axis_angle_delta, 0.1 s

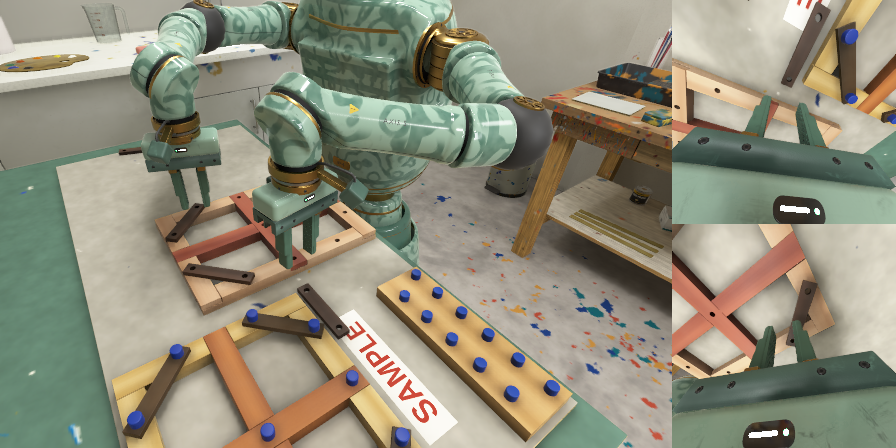R 591 48 79, 0 0 -100, 85 -53 0, 25. L 559 279 79, 2 -3 -100, 100 -1 2, 36. Base. Camera 839 612 454, -59 -54 -60, -68 73 1

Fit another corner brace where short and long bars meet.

left position: 0.1 1.1 -1.1; rotation: 0.20 0.07 -0.98 7.9
base: 0.0 0.0 0.0
